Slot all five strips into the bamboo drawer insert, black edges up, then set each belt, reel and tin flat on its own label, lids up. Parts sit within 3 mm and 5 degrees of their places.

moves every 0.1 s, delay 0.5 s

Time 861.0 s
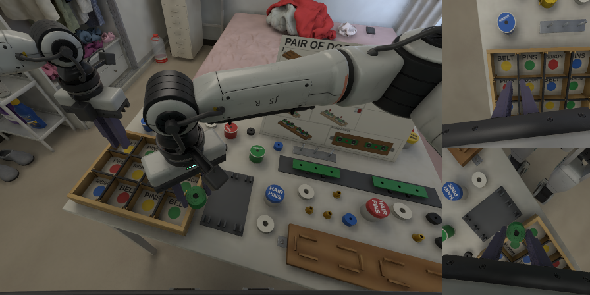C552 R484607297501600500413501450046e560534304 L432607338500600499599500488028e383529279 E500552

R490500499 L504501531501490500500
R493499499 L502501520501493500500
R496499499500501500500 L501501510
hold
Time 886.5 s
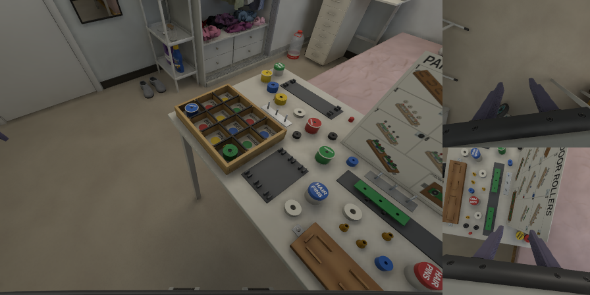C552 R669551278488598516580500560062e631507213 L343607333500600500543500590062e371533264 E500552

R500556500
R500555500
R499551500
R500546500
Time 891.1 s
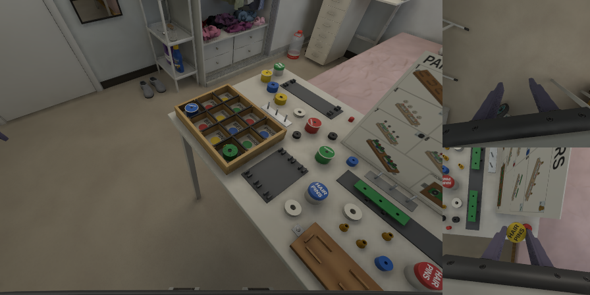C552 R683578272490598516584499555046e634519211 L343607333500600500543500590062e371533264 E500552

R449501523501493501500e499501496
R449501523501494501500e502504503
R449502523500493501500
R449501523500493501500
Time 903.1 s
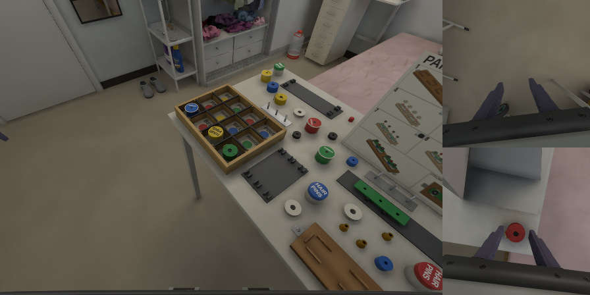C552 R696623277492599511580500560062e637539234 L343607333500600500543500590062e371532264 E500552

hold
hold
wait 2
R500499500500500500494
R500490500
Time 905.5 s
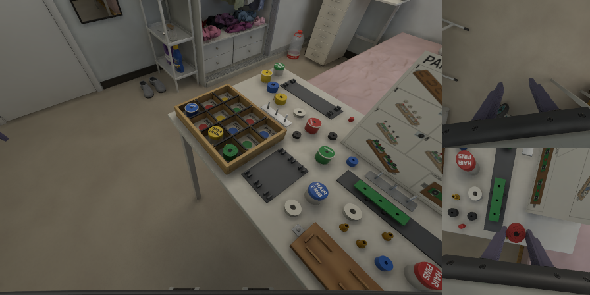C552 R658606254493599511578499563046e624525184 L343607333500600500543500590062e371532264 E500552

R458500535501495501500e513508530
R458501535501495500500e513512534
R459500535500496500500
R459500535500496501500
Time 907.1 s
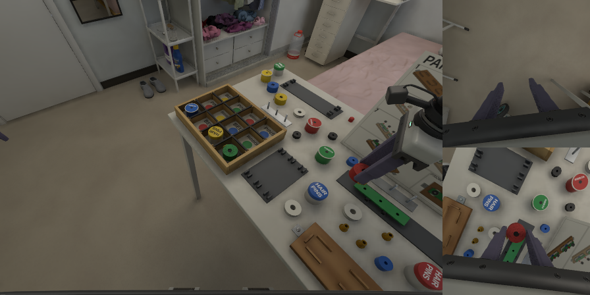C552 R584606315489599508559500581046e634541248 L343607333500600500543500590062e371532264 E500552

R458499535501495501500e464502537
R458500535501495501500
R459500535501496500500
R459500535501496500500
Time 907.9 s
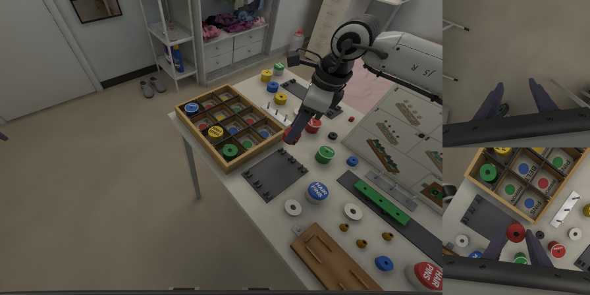C552 R548606346488599505547501588046e607544288 L343607333500600500543500590062e371532264 E500552

R481499517501498500500
R490500511
R496500505
hold
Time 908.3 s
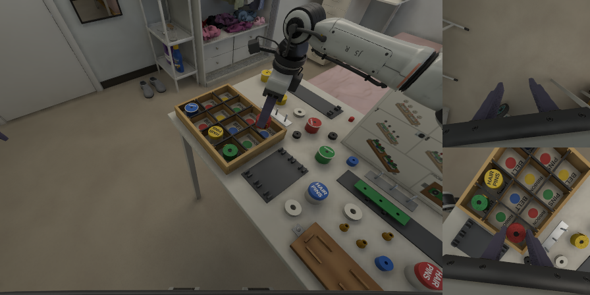C552 R530606361488599505541500591046e586543299 L343607333500600500543500590062e371532264 E500552

hold
hold
B500500506
B500500520
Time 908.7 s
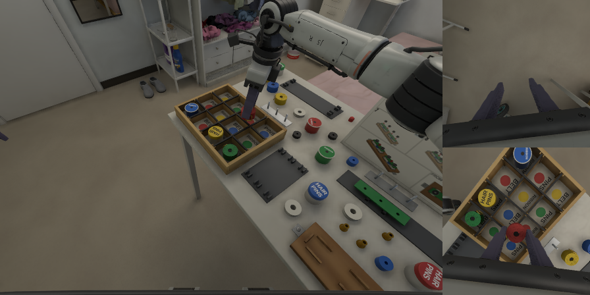C552 R521606368488599505538500593046e571542303 L343607333500600500543500590062e371532264 E500552

R499500499 L499500499 B500500538
R498500499 L498500498 B500500552
L498500498 B500500558
B500500554
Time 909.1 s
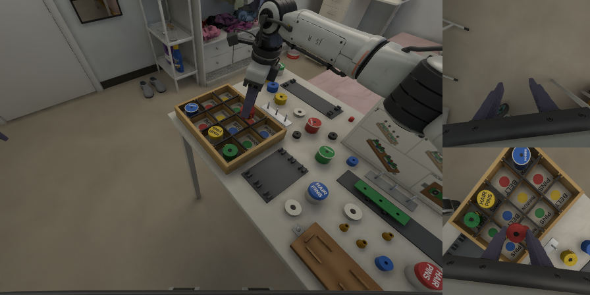C552 R521606369488599505538500592046e571542303 L343607333500600500543500590062e371532264 E500552

B500500543
L501500501 B500500527
hold
R502500501 L502500502
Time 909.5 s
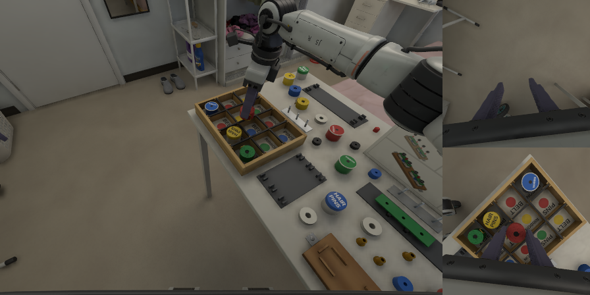C552 R520606369488599505538500593046e573542301 L342607332500600500543500590062e372532266 E500552

R502500500500500501500
hold
hold
hold
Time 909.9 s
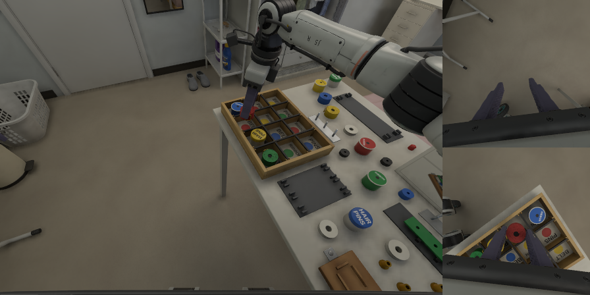C552 R520606369488599505538500592046e571542303 L342607333500600500543500590062e371532264 E500552

hold
R501506500
R502513500500501500500
R502520500
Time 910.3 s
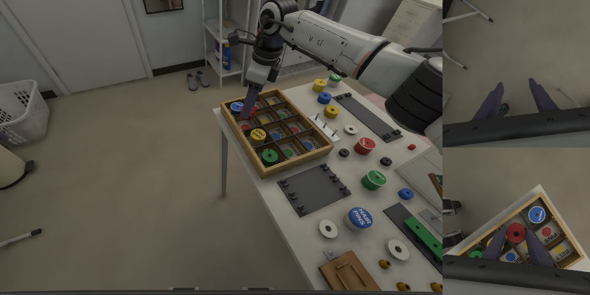C552 R521606369487599505538500592046e571542303 L343607333500600500543500590062e371532264 E500552

R501522500
R500521500
R500516501
R500513500
R500510500
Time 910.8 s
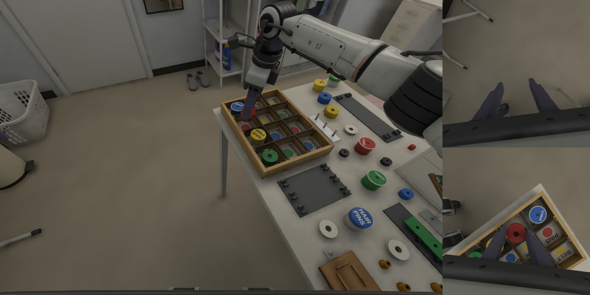C552 R521609369487599505539500592046e571543303 L343607333500600500543500590062e371532264 E500552

R500505500
hold
hold
R500502500500500500510
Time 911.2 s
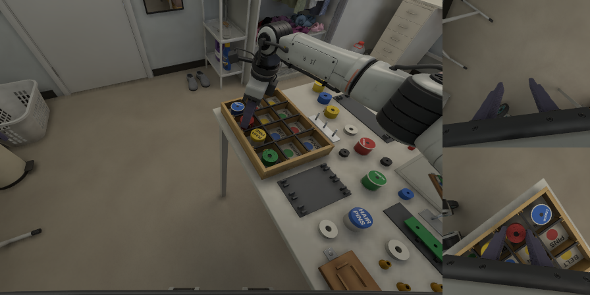C552 R521617369487599505539500592046e571548302 L343607333500600500543500590062e371532264 E500552

R500501500500500500503
hold
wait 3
R500500500
hold
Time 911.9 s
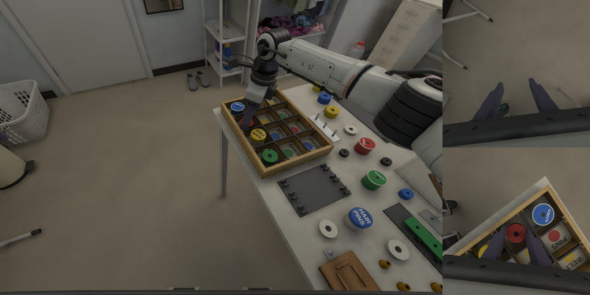C552 R521620369487599505539500592046e571549302 L343607333500600500543500590062e371532264 E500552

hold
R500491500
R501480500
R505468498500498500500
R512464494499495499513
R524476489499489497500
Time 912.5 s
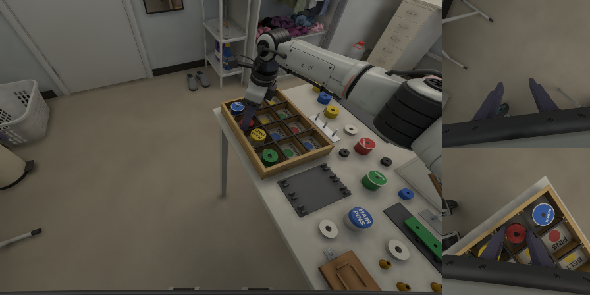C552 R521620369487599505539500592049e571549302 L343607333500600500543500590062e371532264 E500552

R534491484499485495500
R539500482498483495500
R540502482498482495500
R539503483499483495500
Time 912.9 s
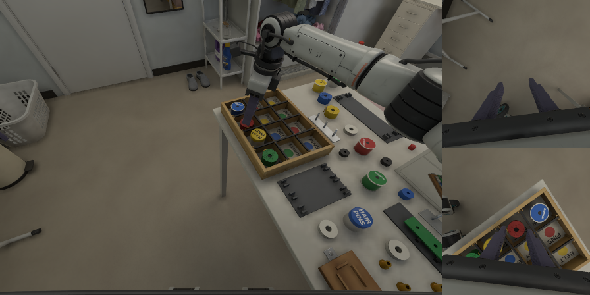C552 R523610368487599505537500593049e573545302 L343607333500600500543500590062e371532264 E500552

R535502484499485496500
R528502487499488497500
R519501492500492497500
R509501496500496498500
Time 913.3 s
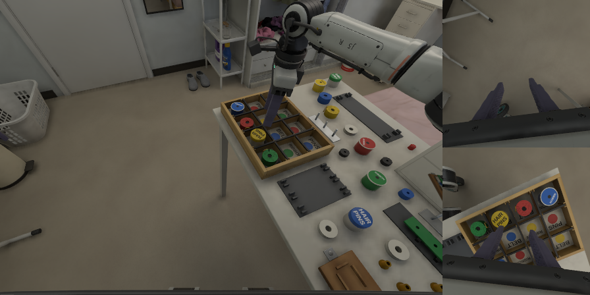C552 R538606361493600501515500599062e584542300 L343607333500600500543500590062e371532264 E500552

R503500499
hold
hold
B499500500
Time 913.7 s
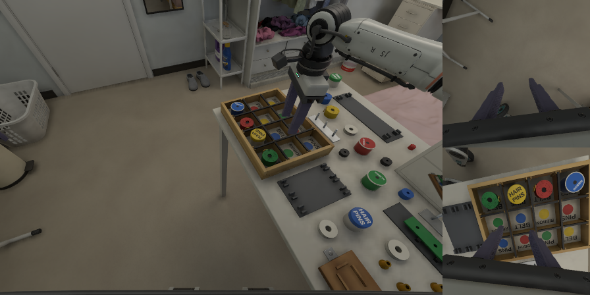C552 R552607355499600500494500600062e596542295 L343607333500600500543500590062e371532264 E500552

B491500500
B476500500
B461500500
B450500500
B447500500
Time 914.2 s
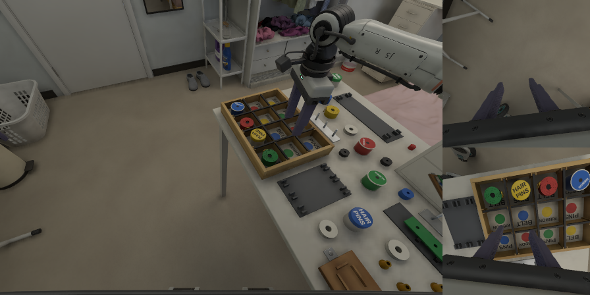C552 R553607354500600500492500600062e598542294 L343607333500600500543500590062e371532264 E500552

B451500500
B461500500
B476500500
B492500503
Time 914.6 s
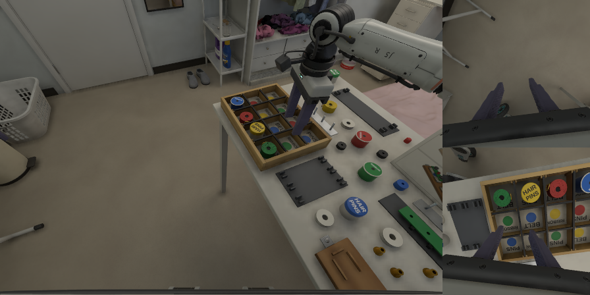C552 R553607354500600500492500600062e598542294 L343607333500600500543500590062e371532264 E500552

B501500514
B502500532
R498499500 L498500498 B501500548
R497499499500499500500 L498500497 B500500556
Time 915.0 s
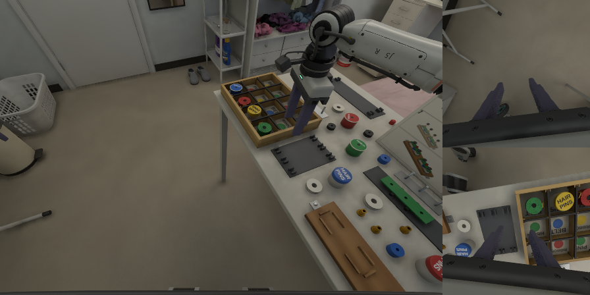C552 R553607355500600500492500600062e598542294 L343607333500600500543500590062e371532264 E500552

L499501499 B499500555
B499500545
B500500529
R502500500 L501499501
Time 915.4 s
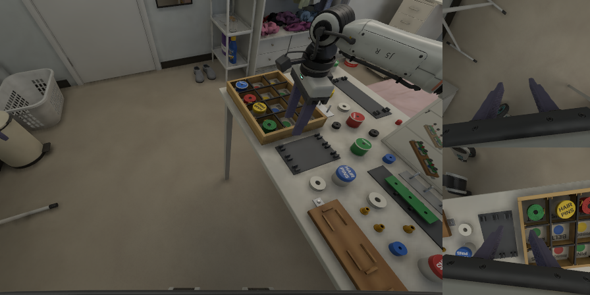C552 R553607354500600500492500600062e598542293 L343607333500600500543500590062e371532263 E500552

L502499502 B505500501
B513500500
L500501501 B523500503
B531500505
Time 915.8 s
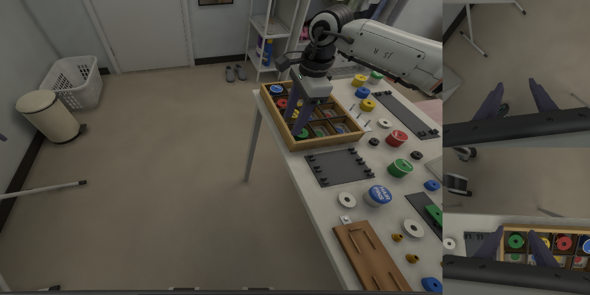C552 R553607354500600500491500600062e597542294 L342607333500600500543500590062e371532263 E500552

B539500505
B545500506
B551501507
B557501508
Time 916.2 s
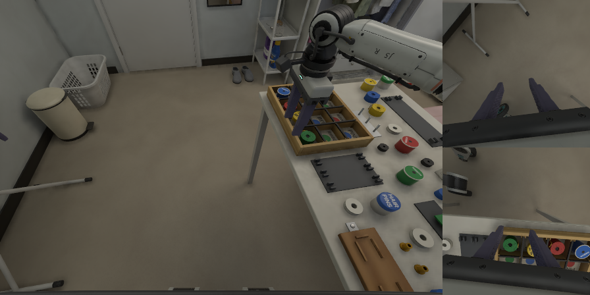C552 R553607355500600500491500600062e598542294 L342606333500600500543500590062e371532264 E500552

B562501509
B565500509
B567500509
B569501509
